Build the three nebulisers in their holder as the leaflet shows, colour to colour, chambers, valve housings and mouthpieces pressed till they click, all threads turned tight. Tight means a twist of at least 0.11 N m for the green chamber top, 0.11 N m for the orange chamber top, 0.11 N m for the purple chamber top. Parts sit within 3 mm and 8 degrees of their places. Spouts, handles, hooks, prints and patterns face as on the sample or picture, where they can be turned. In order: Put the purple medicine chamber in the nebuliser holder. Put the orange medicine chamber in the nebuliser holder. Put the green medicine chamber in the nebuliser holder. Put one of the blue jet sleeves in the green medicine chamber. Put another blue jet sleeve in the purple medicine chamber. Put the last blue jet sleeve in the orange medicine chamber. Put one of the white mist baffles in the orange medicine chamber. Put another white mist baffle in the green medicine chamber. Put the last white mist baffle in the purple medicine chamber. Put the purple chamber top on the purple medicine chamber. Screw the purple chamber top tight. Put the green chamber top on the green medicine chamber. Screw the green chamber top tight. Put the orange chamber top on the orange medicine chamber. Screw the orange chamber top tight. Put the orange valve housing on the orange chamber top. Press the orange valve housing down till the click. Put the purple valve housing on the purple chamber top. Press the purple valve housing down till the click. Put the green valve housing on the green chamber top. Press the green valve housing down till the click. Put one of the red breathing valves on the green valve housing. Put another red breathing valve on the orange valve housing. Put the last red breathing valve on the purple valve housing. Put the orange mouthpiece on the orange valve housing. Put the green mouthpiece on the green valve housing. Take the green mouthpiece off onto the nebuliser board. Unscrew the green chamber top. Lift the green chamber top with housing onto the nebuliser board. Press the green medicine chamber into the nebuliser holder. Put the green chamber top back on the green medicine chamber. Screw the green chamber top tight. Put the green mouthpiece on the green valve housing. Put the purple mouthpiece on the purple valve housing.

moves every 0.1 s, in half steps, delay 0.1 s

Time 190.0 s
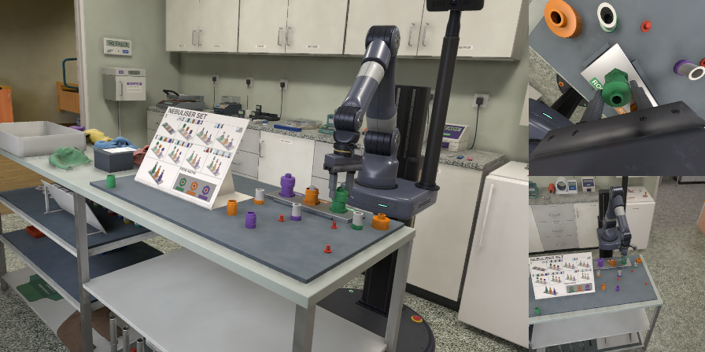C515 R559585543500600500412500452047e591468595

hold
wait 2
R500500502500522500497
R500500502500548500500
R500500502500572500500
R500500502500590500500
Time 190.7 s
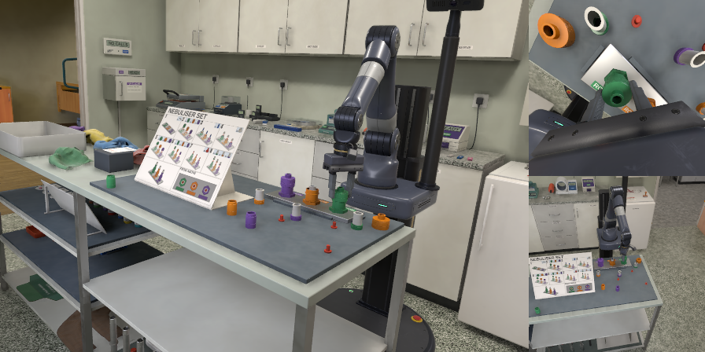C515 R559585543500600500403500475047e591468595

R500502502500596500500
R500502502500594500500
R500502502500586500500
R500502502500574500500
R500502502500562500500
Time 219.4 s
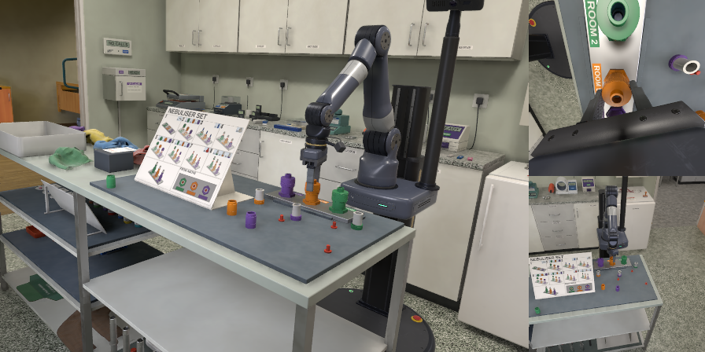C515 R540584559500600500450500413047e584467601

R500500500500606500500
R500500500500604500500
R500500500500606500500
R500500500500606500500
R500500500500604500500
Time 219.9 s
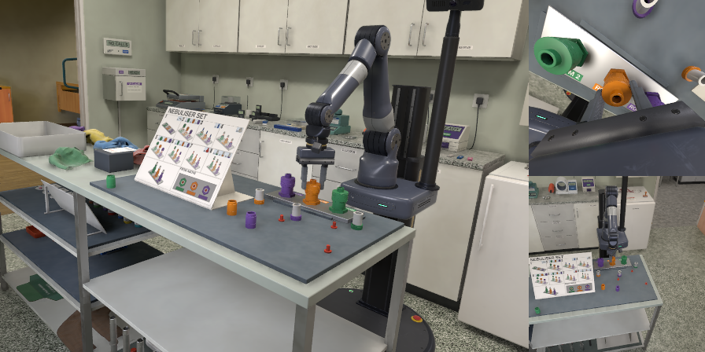C515 R540584559500600500400500494047e584467601

R500500500500606500500
R500500500500606500500
R498500500500604500500
R498500500500606502500
R498500500500604502500
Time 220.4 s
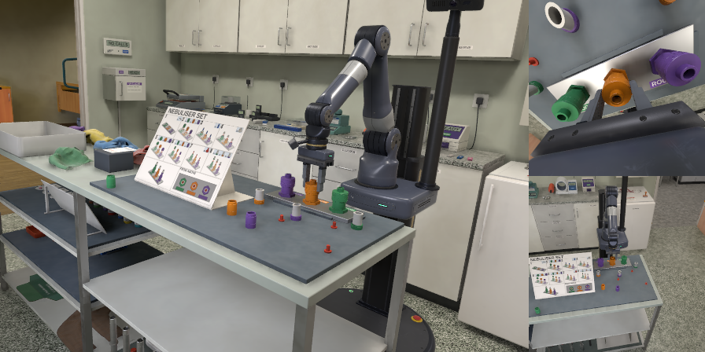C515 R540585559501600500432500573047e584468601

R500500502500606502500
R500500502500606500500
R500500502500606500500
R500500502500604500500
R500500502500606500500
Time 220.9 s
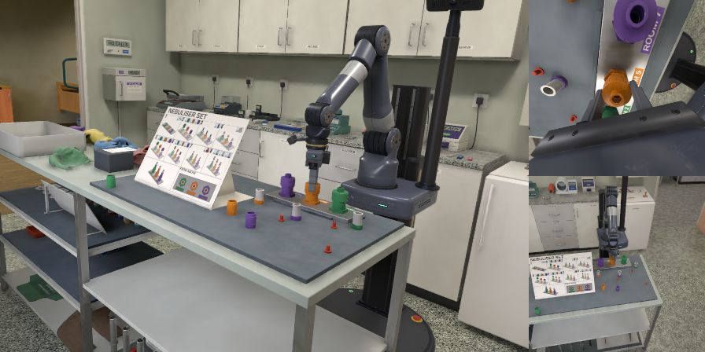C515 R540585559500600500523500597047e584468601

R500500502500606500500
R500500502500606500500
R500500502500604500500
R500500502500604500500
R500500502500604500500
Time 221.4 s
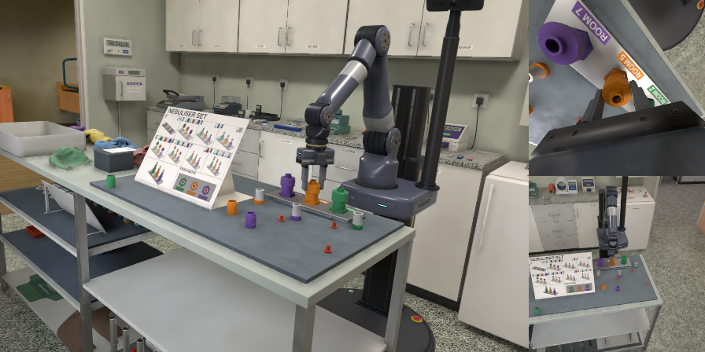C515 R540585559500600499597500525047e584468601

R500500502500588500500
R500500502500566500500
R500500502500538500500
R500500502500518500510
R500500502500508500507
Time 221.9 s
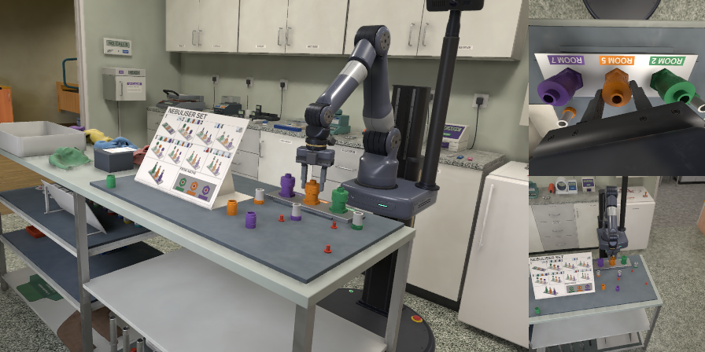C515 R540585559500600499590499457047e584467601

hold
hold
R500498500500496500500
R500498500500476500500
R500498502500452500500
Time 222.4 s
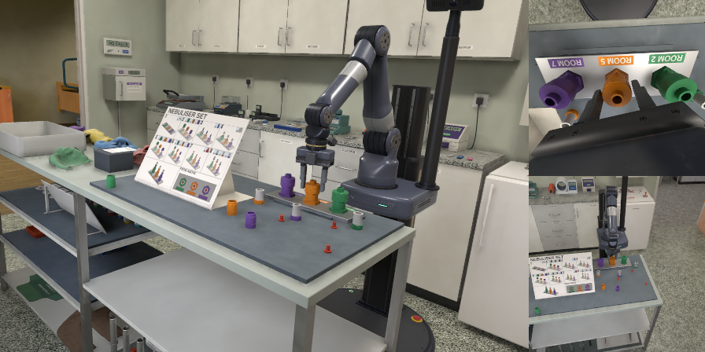C515 R540585559500600499589499455054e584468601

R500500502500426500500
R500500502500408500500
R500500500500400500500
R502498500500398500500
R502498502500398500500
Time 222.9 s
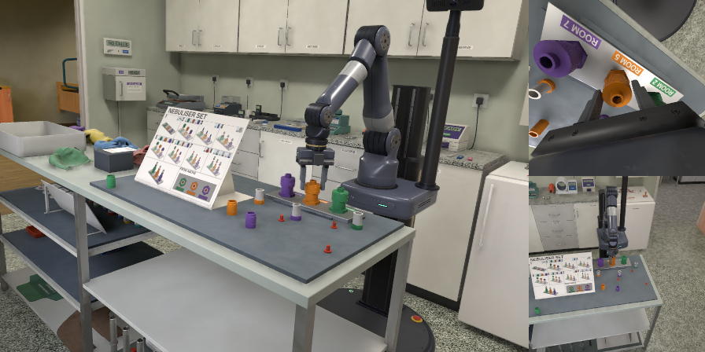C515 R540585559500600500597500523054e584468601

R500498502500396500500
R500500500500398500500
R500500500500398500500
R500500502500398500500
R500500502500398500500
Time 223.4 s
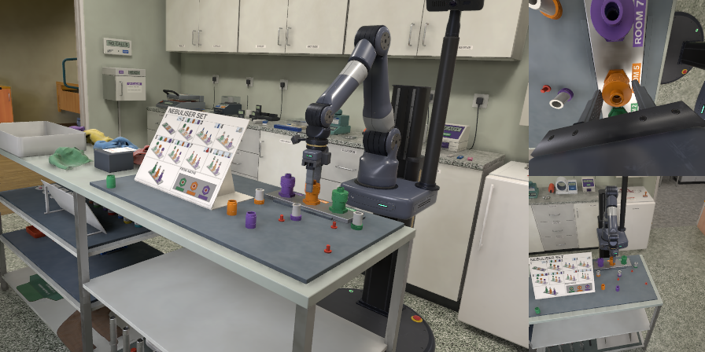C515 R540585559500600500546500589054e584468601

R500498502500396500500
R500498502500396498500
R500500502500398498500
R500500500500400500500
R500500500500398500500
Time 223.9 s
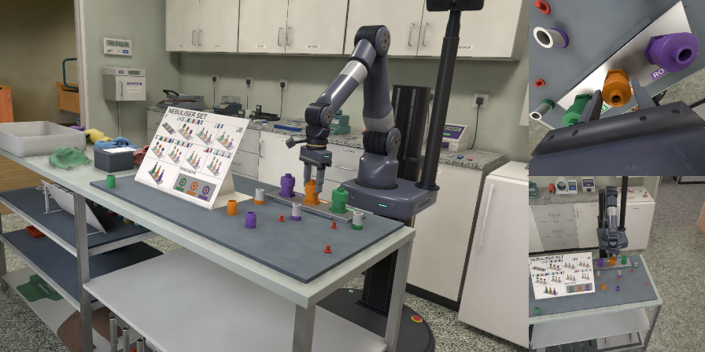C515 R540585559500600500446500584054e584468601

R500498500500398500500
R500498502500398500500
R500500502500402500500
R500500502500418500500
R500500500500438500500
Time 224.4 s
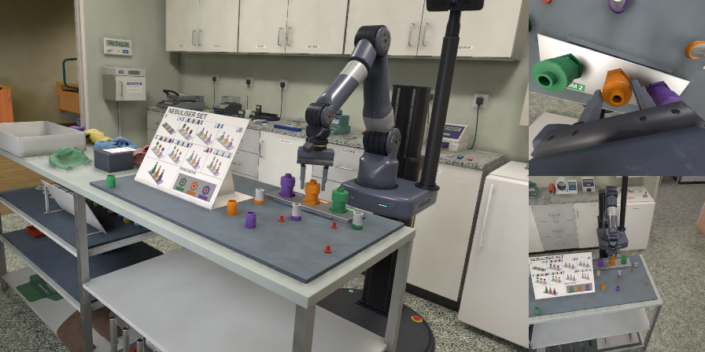C515 R540585559500600500400500505054e584468601

R500498502500466500500
R500498502500488500500
hold
hold
R500500500498502500497
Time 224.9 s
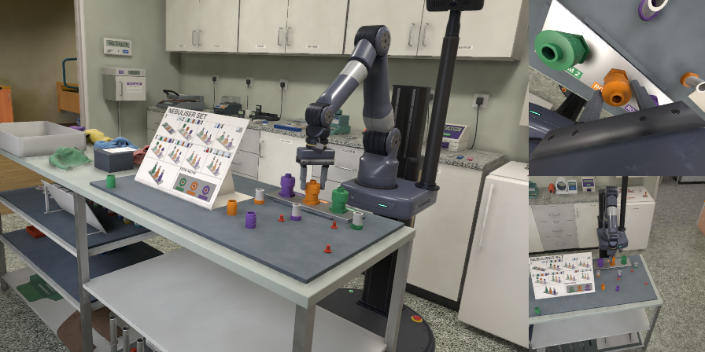C515 R540585559500600500403500476054e584468601

hold
R500500502500500500500
R502498502500500500497
hold
R500500500500500500497
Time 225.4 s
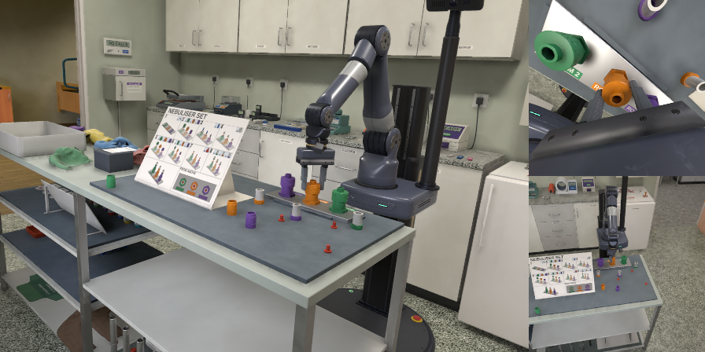C515 R540585559500600500403500476048e584467601

hold
R500500502
R500500502500500500496
R500500502500500500509
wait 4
R500500502500522500507
R500500502500548500500
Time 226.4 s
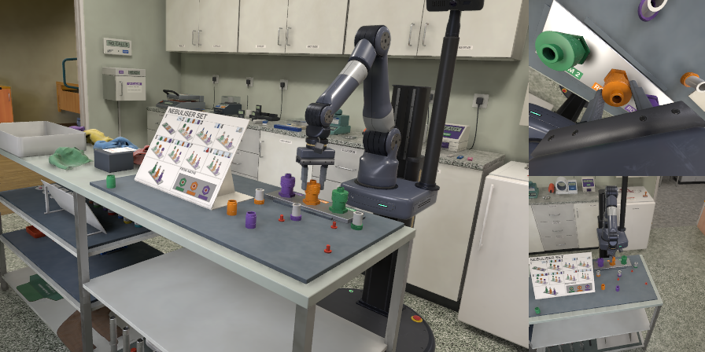C515 R540585559500600499402500478047e584467601

R500502502500572500500
R500502502500590500500
R500502502500596500500
R500502502500594500500
R500502502500586500500
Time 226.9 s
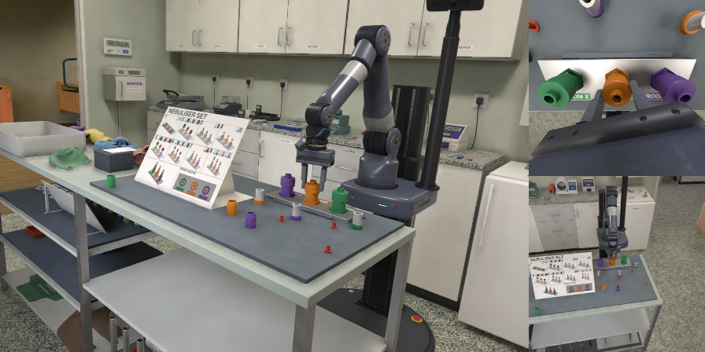C515 R540585559500600499414500550047e584467601

R500502502500576500500
R500502502500562500500
R500502502500554500500
R500502502500546500500
R500502502500536500500
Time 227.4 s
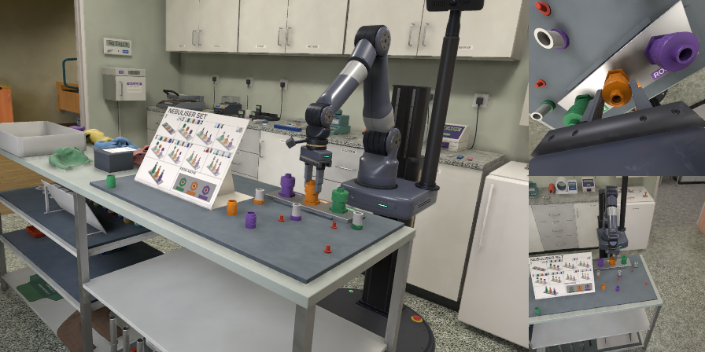C515 R540585559500600500458500591047e584467601

R500502502500526500500
R500502502500518500500
hold
R500502502500504500500
hold
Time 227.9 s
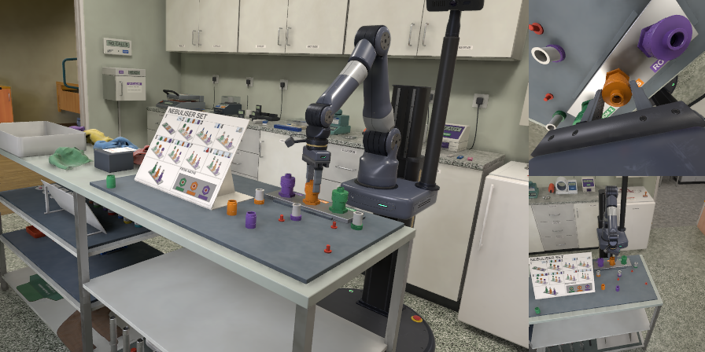C515 R540585559500600499474500597047e584468601

hold
R500500502500498500509
R500498502
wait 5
R500498502500498500510
R500498502500498500509
hold
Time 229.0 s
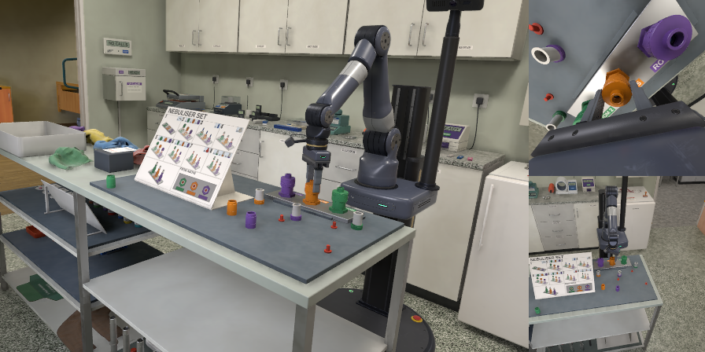C515 R540585559500600499474500597049e584467601

hold
hold
hold
R500482500
R500464500
R498454500
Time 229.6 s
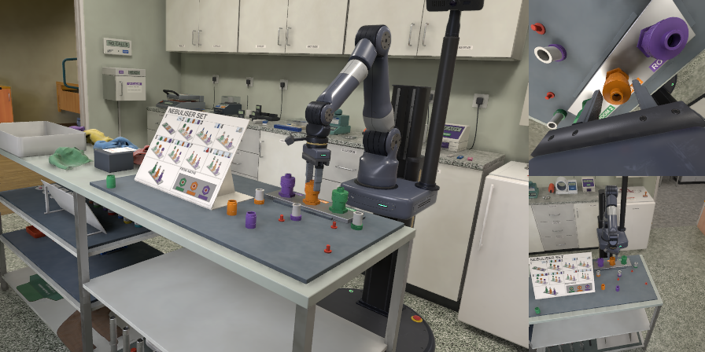C515 R540582559500600499474500596056e585467602

R492456496502502498488
R470464482
R446478468500500500500
R426488456500502500500
R414494451
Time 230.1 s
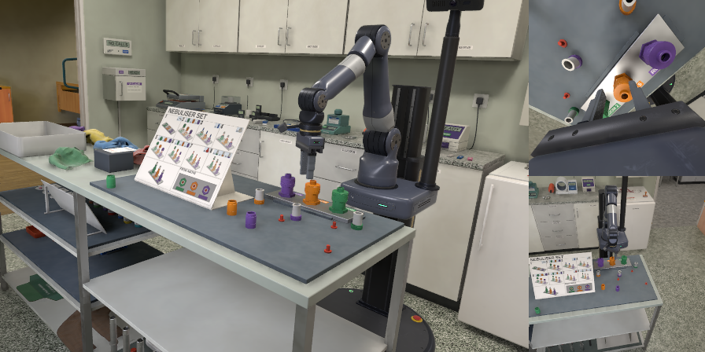C515 R532573554500600500474500597044e585467602

R410498449500502500500
R410502451498504502500
R406504453498504502500
R406506455
R406510457500504500500
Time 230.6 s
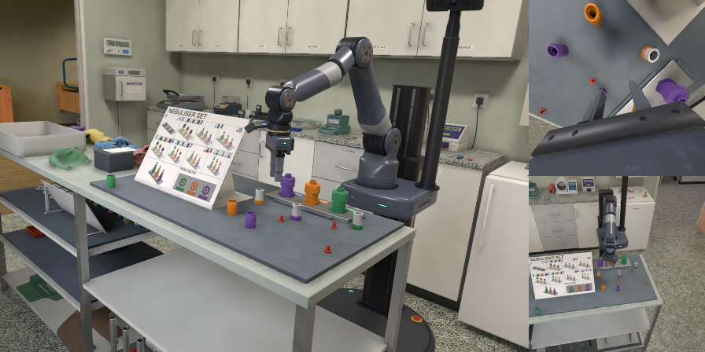C515 R507573540501600500477500597044e568478591

R406512459
R406514463498504502500
R410516471
R430520486
R452524500500502502500
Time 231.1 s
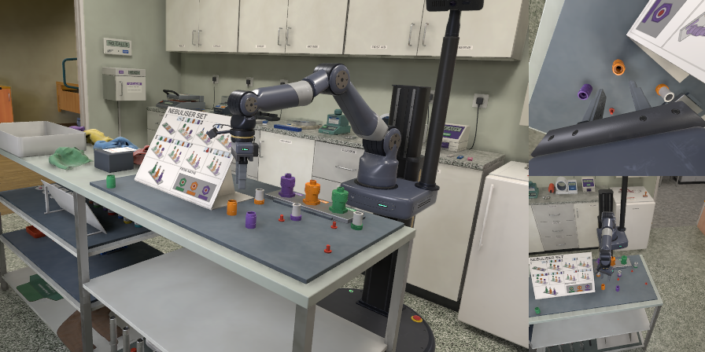C515 R482578530501600500480500598044e550499580

R478524510
R498524516
R506512512
hold
hold
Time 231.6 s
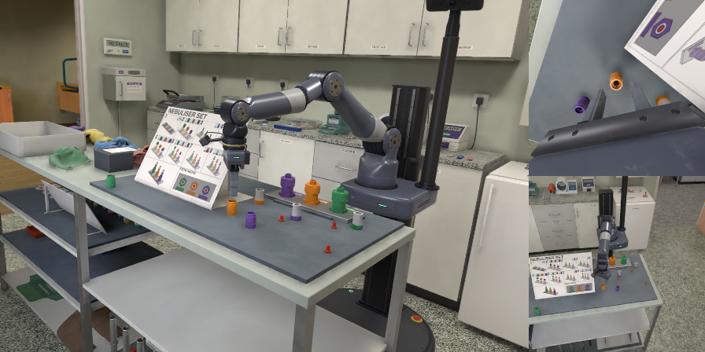C515 R479583532500600500481500598044e545505580

hold
hold
hold
R502498500
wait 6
R502516502
R502534502
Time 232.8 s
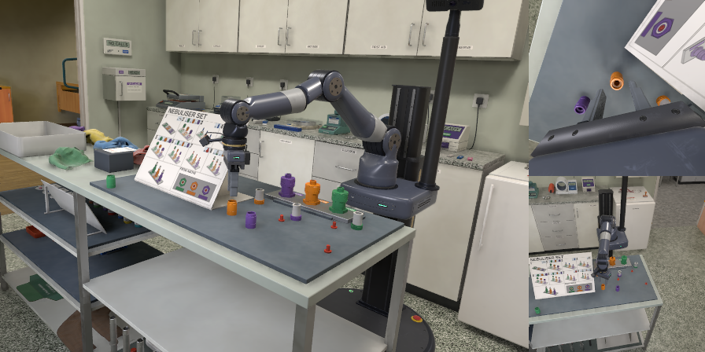C515 R479583532500600500481500598044e546505580

R502542500
R502538500
R502530502
R502520502
R500508502
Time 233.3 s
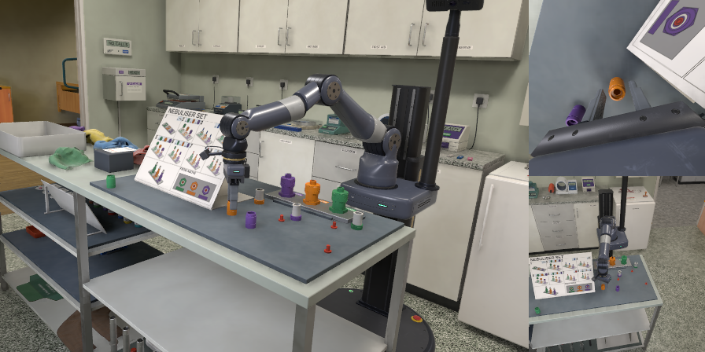C515 R479593532500600500481500598044e544508579

hold
hold
R502498502500500500472
hold
hold
hold
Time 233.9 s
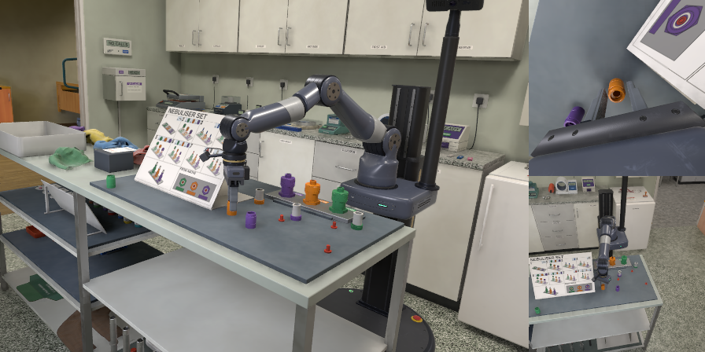C515 R479594532500600500481500598034e544508579

hold
hold
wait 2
R500480500
R504460502498498500500
R522444510498492500500
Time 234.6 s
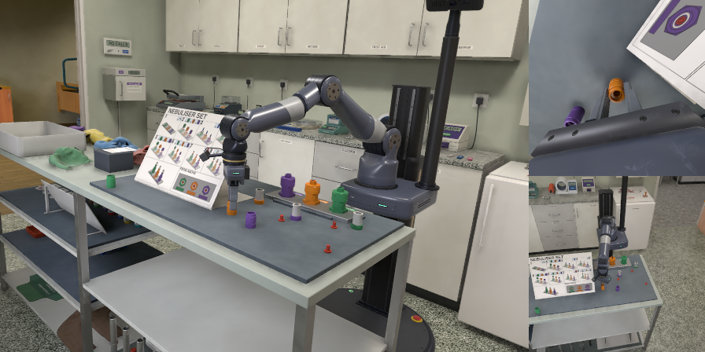C515 R479593532500600500481500598028e544508579

R542438520500484500500
R556442524502476500500
R562454528502470500500
R560464528500466498500
R560466528500464498500
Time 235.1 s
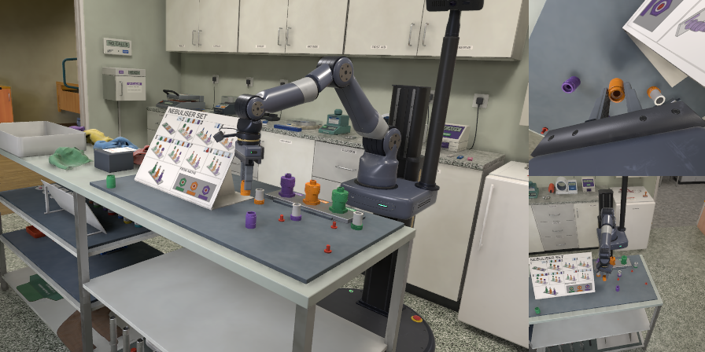C515 R488580536500600500467500594028e554492584

R560468528500464500500
R562470528500464500500
R562472528500466500500
R564472530502464498500
R562472530502464500500
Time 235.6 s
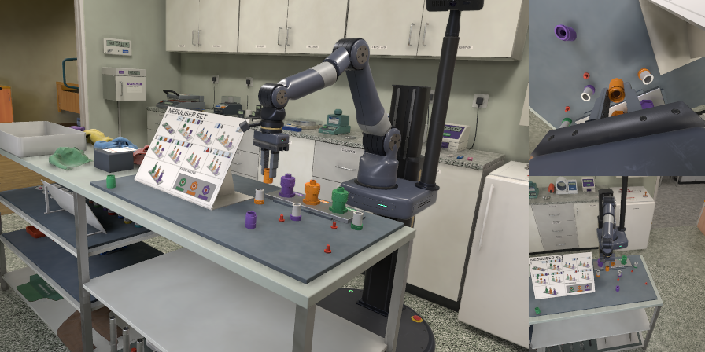C515 R506571544500600499435500576028e567478592

R562474528500466500500
R564476530500466500500
R564480530500466498500
R564484530500464498500
R566492530500466500500
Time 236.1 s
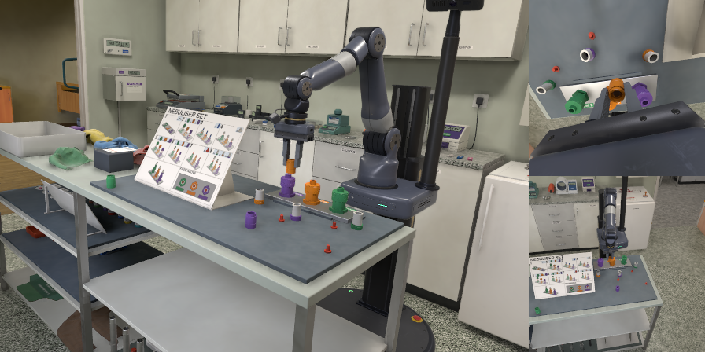C515 R523565552500600500414500551028e581469601

R568506532500470500500
R566518530500476500500
R546528520500486500500
R522528510502494500500
R506518504
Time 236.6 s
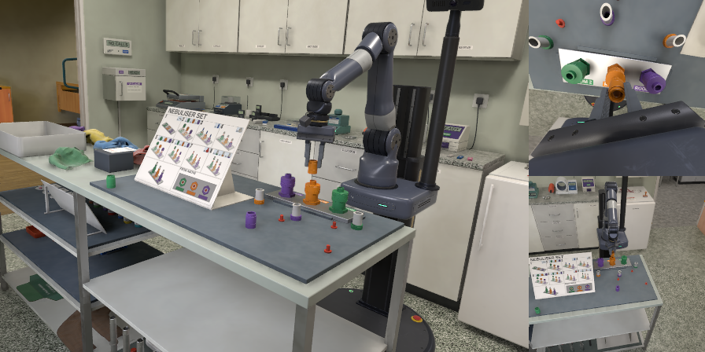C515 R540567559499600499404499528028e592464608

R502506502500500498500
R500500502
hold
hold
hold
hold
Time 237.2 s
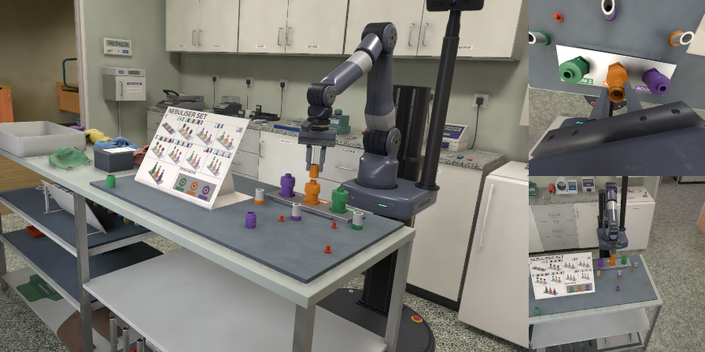C515 R541570559500600500404500527028e591464608

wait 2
R500508502
R500514502500502500500
R500512500500512500500
R500506500500522502500
R500502502500528502500
